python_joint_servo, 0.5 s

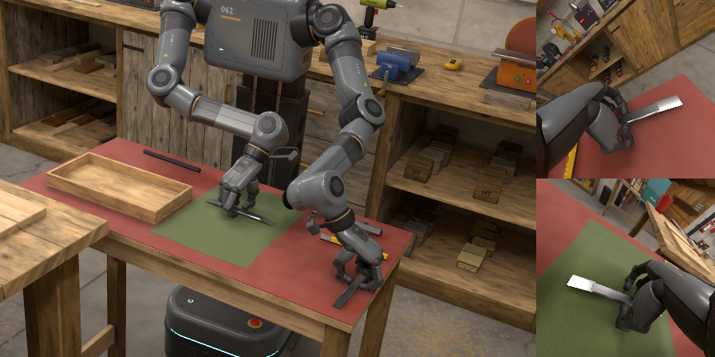R joints 50 -2 -79 79 12 -98 109, 479 162 0, 1 1 -100, 93 -37 1, 14, tips 17 25 108, 26 67 109, 6 44 74, -13 40 66. L joints 38 41 -33 57 19 -90 108, 624 503 -1, 2 -1 -100, 11 -99 1, 5, tips 17 -31 107, 25 -60 109, 6 -45 64, -13 -42 57. Torso joints 687. Base. Camera 1792 703 803, -84 -30 -44, -38 92 10
right.servo_j([0.870, -0.026, -1.374, 1.373, 0.206, -1.712, 1.896])
right.gripper.move(0.014)
right.move_thumb(0.017, 0.025, 0.108)
right.move_index(0.026, 0.067, 0.109)
right.move_middle(0.006, 0.044, 0.074)
right.move_ring(-0.013, 0.040, 0.066)
left.servo_j([0.657, 0.713, -0.574, 0.987, 0.330, -1.574, 1.890])
left.gripper.move(0.005)
left.move_thumb(0.017, -0.031, 0.107)
left.move_index(0.025, -0.060, 0.109)
left.move_middle(0.006, -0.045, 0.064)
left.move_ring(-0.013, -0.042, 0.057)
torso.move(0.687)
base.move(0.000, 0.000, 0.000)

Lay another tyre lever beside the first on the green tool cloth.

right.servo_j([0.877, 0.028, -1.305, 1.550, 0.207, -1.848, 1.855])
right.gripper.move(0.013)
right.move_thumb(0.017, 0.026, 0.107)
right.move_middle(0.006, 0.043, 0.074)
right.move_ring(-0.013, 0.041, 0.066)
left.servo_j([0.627, 0.792, -0.534, 1.199, 0.358, -1.710, 1.865])
left.gripper.move(0.000)
left.move_thumb(0.019, -0.037, 0.105)
left.move_index(0.024, -0.051, 0.105)
left.move_ring(-0.014, -0.043, 0.057)
torso.move(0.686)
